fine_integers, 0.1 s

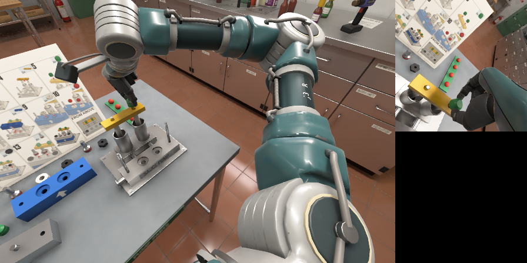R 505 -216 1038, -4 -14 -99, 100 -2 -4, 9, tips 15 29 124, 15 62 125, 7 45 64, -10 42 58, -22 41 52. Base. Head -47 49. Camera 107 -61 1346, 45 -48 -75, -73 -69 0
50476,-21642,103836,21800,21494,-2032,906,1509,2925,12432,1546,6175,12525,652,4488,6424,-959,4170,5784,-2164,4103,5205,0,0,0,-8145,8466

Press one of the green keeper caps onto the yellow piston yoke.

50529,-21691,103478,21846,21550,-1999,0,1629,3722,12263,1645,5461,12325,648,4488,6412,-971,4112,5846,-2109,4028,5261,2,0,0,-8145,8466
